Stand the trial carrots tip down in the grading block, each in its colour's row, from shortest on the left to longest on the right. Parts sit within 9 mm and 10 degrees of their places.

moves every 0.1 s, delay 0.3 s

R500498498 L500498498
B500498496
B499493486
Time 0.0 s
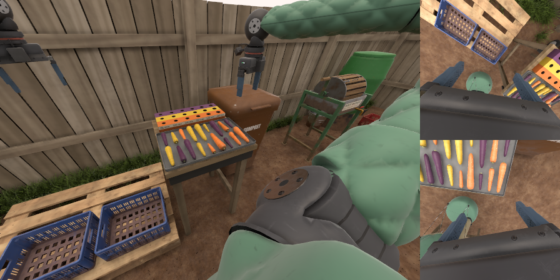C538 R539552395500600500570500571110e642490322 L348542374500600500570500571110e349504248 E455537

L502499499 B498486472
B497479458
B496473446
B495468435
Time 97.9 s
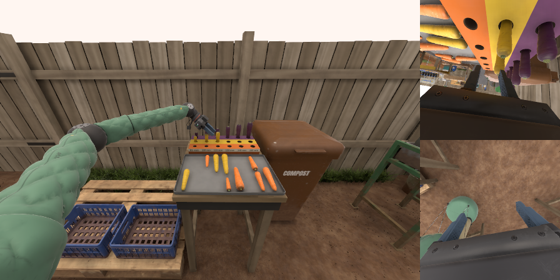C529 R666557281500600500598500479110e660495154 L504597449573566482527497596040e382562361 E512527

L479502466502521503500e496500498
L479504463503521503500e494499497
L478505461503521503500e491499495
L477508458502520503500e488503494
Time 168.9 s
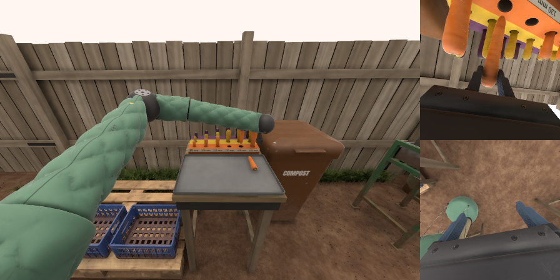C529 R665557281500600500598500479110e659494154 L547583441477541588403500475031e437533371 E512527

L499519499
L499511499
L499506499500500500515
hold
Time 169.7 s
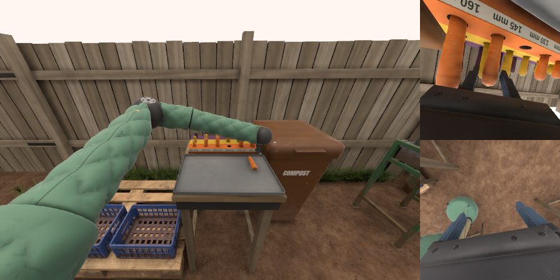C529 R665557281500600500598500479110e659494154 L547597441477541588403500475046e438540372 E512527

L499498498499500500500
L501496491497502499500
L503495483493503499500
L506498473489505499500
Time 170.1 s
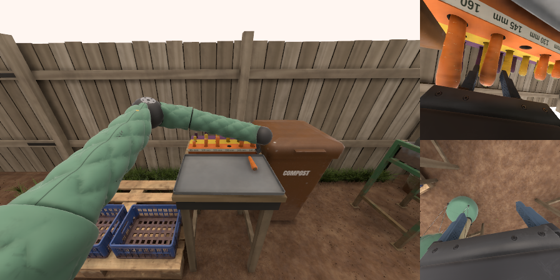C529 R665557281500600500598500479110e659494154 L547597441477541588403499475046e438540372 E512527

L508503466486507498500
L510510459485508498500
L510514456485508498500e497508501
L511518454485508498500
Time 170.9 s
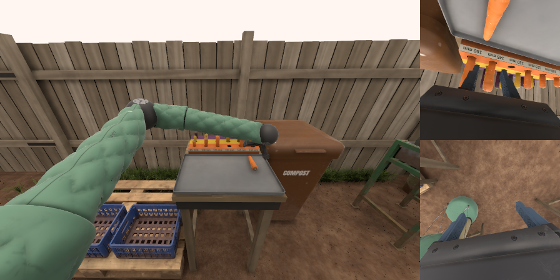C529 R665557281500600500598500479110e659494154 L553602416493568573400498492046e433541372 E512527

L504511475494503499500e506507501
L502506485e506506501
Le504506501
hold
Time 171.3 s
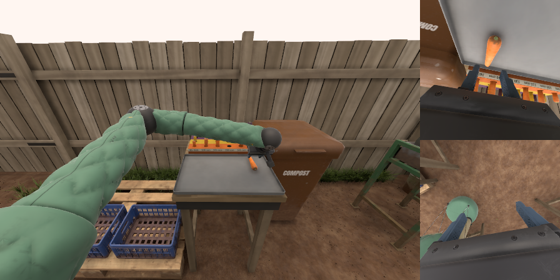C529 R665557281500600500598500479110e659495154 L557610401500580560400499501046e432548373 E512527

hold
hold
hold
L499510500499500500500
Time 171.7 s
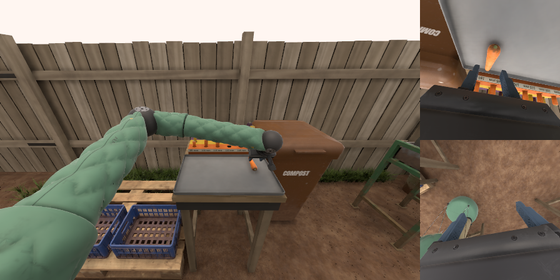C529 R665557281500600500598500479110e659495154 L557612399501581559400500501046e432549373 E512527

L499521500
L499527500
L499522500e506513501
L499517499e506509501
L499510498
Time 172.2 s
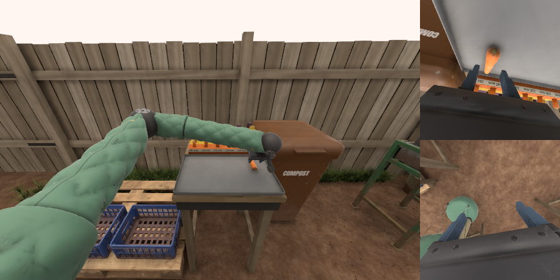C528 R665557281500600500598500479110e659495154 L557616399500581558400500501046e432552374 E512527

L499504499
hold
hold
L499498499500500499495
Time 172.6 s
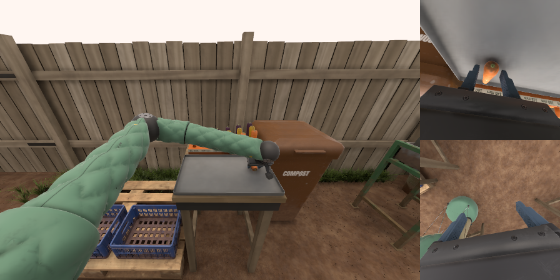C529 R665558281500600500598500479110e659495154 L557625399500581558400500501046e433556374 E512527

hold
L499498499500500500495
hold
L499498499500500500495
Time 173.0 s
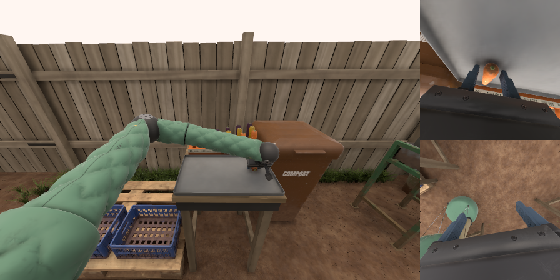C529 R665558281500600500598500479110e659495154 L557625399501581558400500501042e433557374 E512527

hold
L499499499500500500495
hold
L499499499500500500495
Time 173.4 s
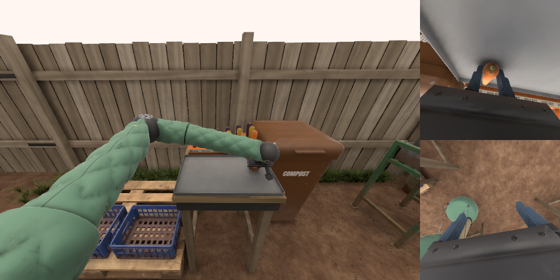C529 R665558281500600500598500479110e659495154 L557625399501581558400500501032e433556374 E512527

hold
L499499500500500500495
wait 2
L499491499497497497500
L499484498494495494500
L499479499490492492500
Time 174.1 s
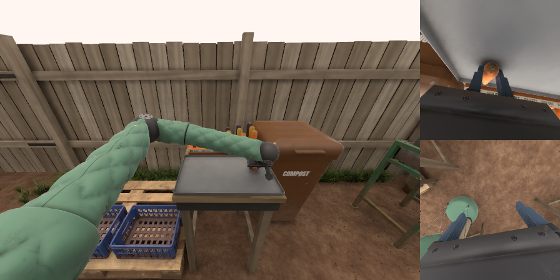C528 R665558281500600500598500479110e659495154 L557625399500581558400500501028e433556374 E512527

L498480499488490491500
L497481500486489490500
L497481501486489489500
L496481503486489489500
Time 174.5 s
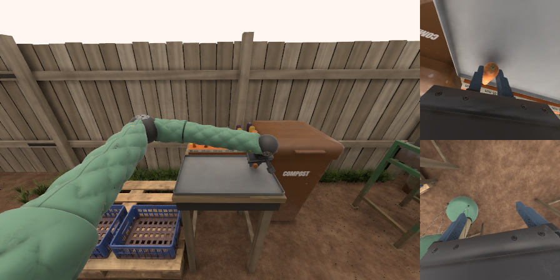C529 R665558281500600500598500479110e659495154 L557620399503587550401507493028e431557374 E512527

L494479506486489490500
L492479508486489490500
L491478509487489490500
L489478511487488489500
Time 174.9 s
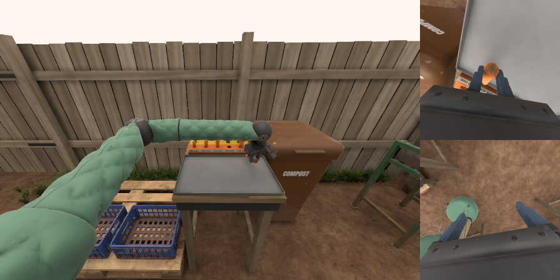C529 R665558281500600500598500479110e659495154 L556613400510594532405519474028e426560373 E512527

L489477514486489489500e487507498
L487478516486489489500
L486477518486489490500
L484478520486489490500
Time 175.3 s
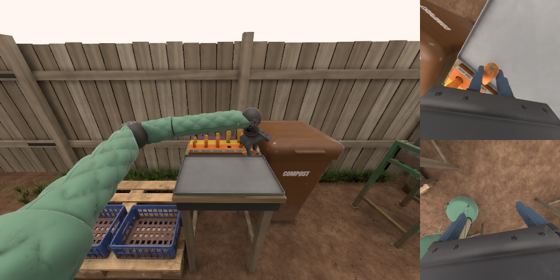C529 R665558281500600500598500479110e659495154 L553604404520597516414525455028e419563372 E512527

L483477522487489490500
L483478523487489489500
L482479523487489489500
L482480524487489490500
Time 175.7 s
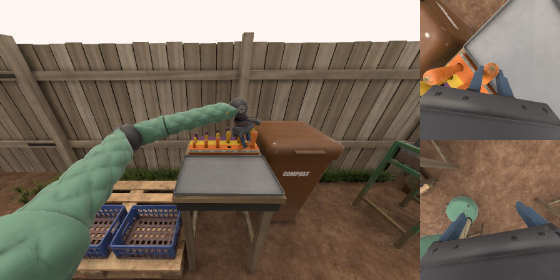C529 R665559281500600500598500479110e659495154 L547596412532595501426526438028e413566371 E512527

L481480526486489490500
L482483525486489490500
L482487524486489489500
L484488523487488489500
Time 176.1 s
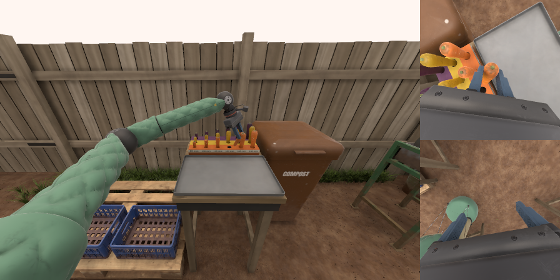C529 R665559281500600500598500479110e660495154 L541588422547588490441522422028e407570370 E512527

L485491522487489489500
L487495518487489490500
L488499516486489490500
L491505511489491492500
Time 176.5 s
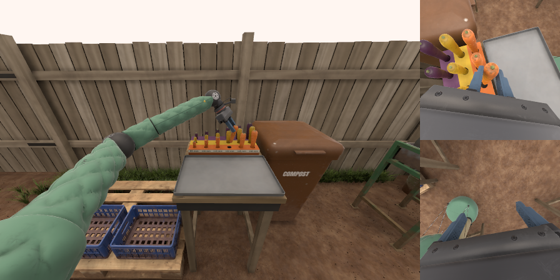C529 R665559281500600500598500479110e660495154 L534583432561577482457513411028e404574368 E512527

L494509508492494494500
L497506503496497496500
hold
hold
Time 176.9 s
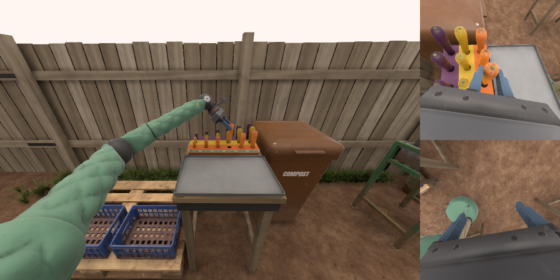C529 R665559281500600500598500479110e660495154 L530584438573565479471501404028e401580367 E512527

hold
hold
Re504507507 L499508499500500501500e505509501
L499518498
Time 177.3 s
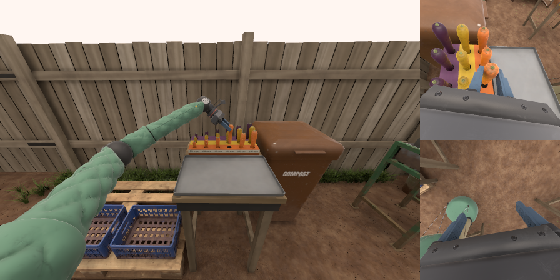C529 R665559281500600500598500479110e660495154 L530585439575563479473500404028e400583366 E512527

L499527498
L498526499
L498525499
L499519499
L499512499
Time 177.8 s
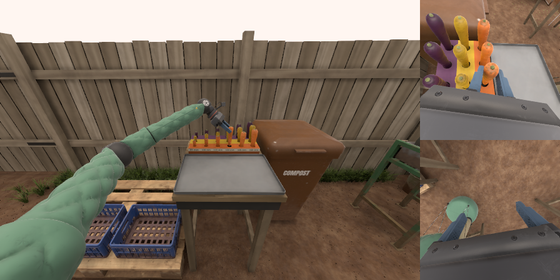C529 R665557281500600500598500479110e659495154 L530590439574564479473500404028e400585366 E512527

L499506499501499500515
hold
L499499499500500500500
hold
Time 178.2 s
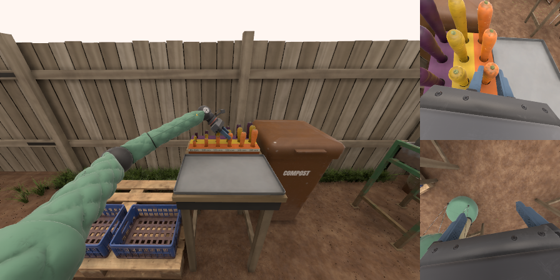C529 R665557281500600500598500479110e659495154 L530600439574564479473500404028e399589365 E512527

L499499500
hold
hold
hold
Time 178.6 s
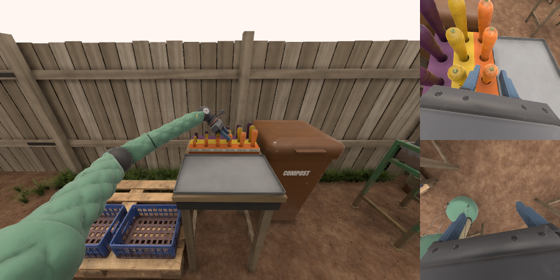C529 R665557281500600500598500479110e659495154 L530600439574564479473500404043e399589365 E512527

L499484498
L497469495
L494454487
L490450479500500500537
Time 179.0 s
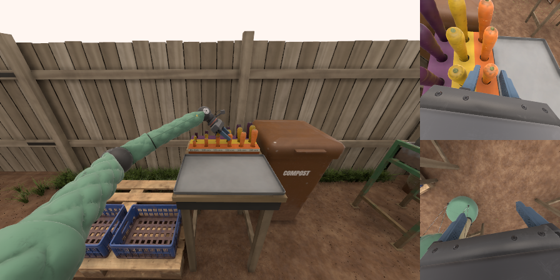C529 R665557281500600500598500479110e659495154 L530600439574564479473500404043e399589365 E512527

L487448471
L485452467
L484455463
L484459463
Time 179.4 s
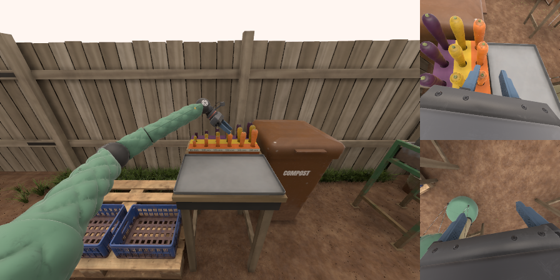C529 R665557281500600500598500479110e659495153 L528585434574564479473500404043e396583365 E512527

L486467468
L489475475
L493487486
L497495495
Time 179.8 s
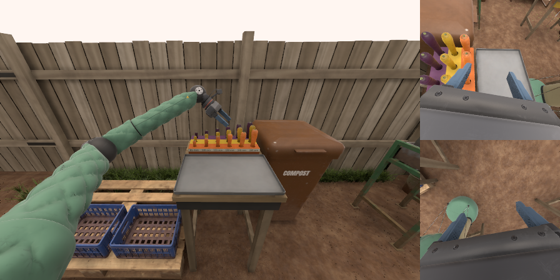C529 R665557281500600500598500479110e660495154 L523567421574564480473500404080e386576362 E512527

hold
hold
hold
hold
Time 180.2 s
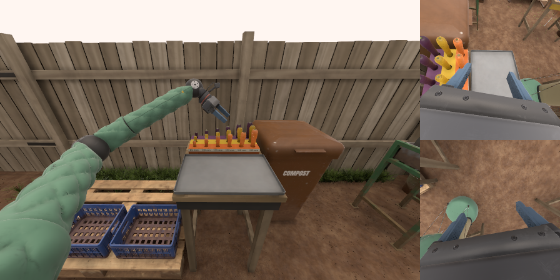C528 R666557281500600500598500479110e660495154 L520561414574564479473500404080e382573361 E512527

hold
hold
hold
hold
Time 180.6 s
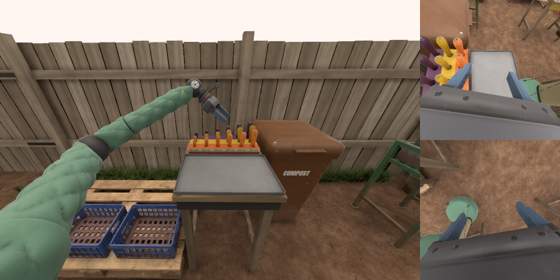C529 R665557281500600500598500479110e660495154 L520561414574564479473500404080e382573361 E512527

hold
hold
hold
hold
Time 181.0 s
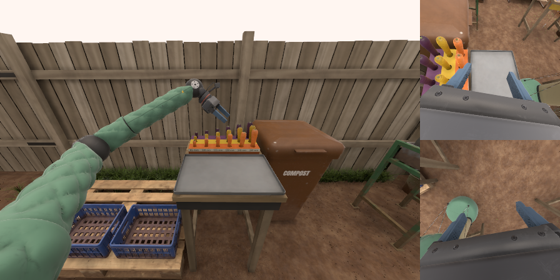C529 R666557281500600500598500479110e660495154 L520561414574564479473500404080e382573361 E512527

hold
hold
hold
hold
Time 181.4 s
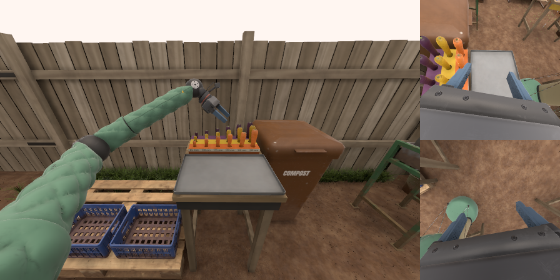C529 R665557281500600500598500479110e660495154 L520561414574564479473500404080e382573361 E512527

done
